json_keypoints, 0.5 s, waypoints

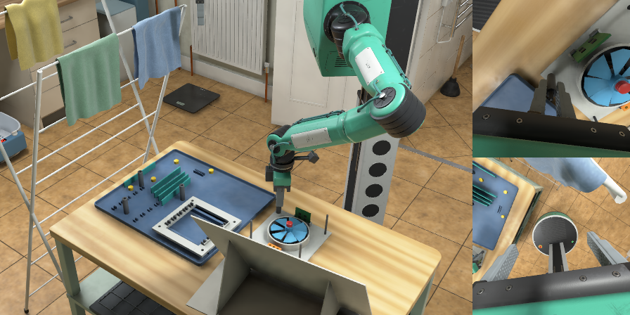R 500 -39 1297, 0 0 -100, 0 -100 0, 110. L 286 444 914, 0 0 -100, 7 100 0, 15. Base. Camera 503 1781 2018, -5 -82 -58, -100 6 1
{"right": {"points": [499.9, -38.4, 1416.9, 499.7, 26.4, 1296.8, 499.7, -103.6, 1297.0]}, "left": {"points": [285.7, 443.7, 1034.5, 287.4, 461.0, 914.5, 285.0, 426.3, 914.5]}, "base": [0.0, 0.0, 0.000]}

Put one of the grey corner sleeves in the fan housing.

{"right": {"points": [499.8, -38.5, 1416.9, 499.7, 26.4, 1296.8, 499.7, -103.6, 1297.0]}, "left": {"points": [285.7, 443.4, 1032.8, 288.0, 468.2, 912.8, 284.6, 418.6, 912.8]}, "base": [0.1, 0.0, 0.000]}
